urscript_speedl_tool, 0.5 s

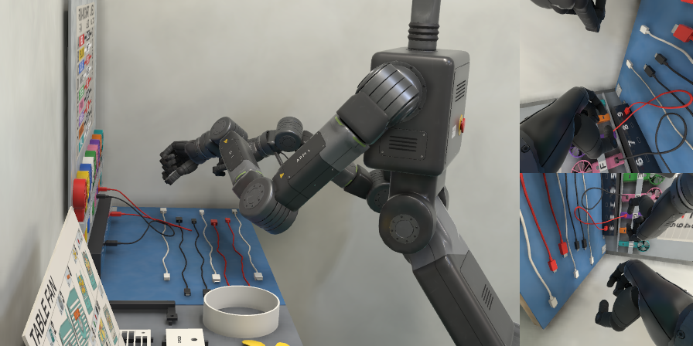R -55 482 1992, -29 64 71, -92 0 -38, 14, tips 17 26 107, 17 68 108, 6 43 74, -10 41 66, -21 39 59. L -216 472 1843, -74 64 -21, 26 -1 -96, 11, tips 17 -28 106, 17 -65 108, 6 -43 74, -10 -40 66, -22 -39 60. Base. Camera 601, 1 23 97, 100 -6 0

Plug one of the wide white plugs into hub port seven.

speedl(in_tool([-0.018, 0.105, 0.042, 0.08, 0.00, 0.05]), a=5) # right
rq_move(217) # right
set_thumb([0.000, 0.000, 0.000]) # right
set_index([0.000, 0.000, 0.000]) # right
set_middle([0.000, 0.000, 0.000]) # right
set_ring([0.000, 0.000, 0.000]) # right
set_little([0.000, 0.000, 0.000]) # right
speedl(in_tool([-0.006, 0.178, 0.035, -0.54, 0.00, -0.46]), a=5) # left
rq_move(224) # left
set_thumb([0.000, 0.000, 0.000]) # left
set_index([0.000, 0.000, 0.000]) # left
set_middle([0.000, 0.000, 0.000]) # left
set_ring([0.000, 0.000, 0.000]) # left
set_little([0.000, 0.000, 0.000]) # left
set_base([0.000, 0.000, 0.000])
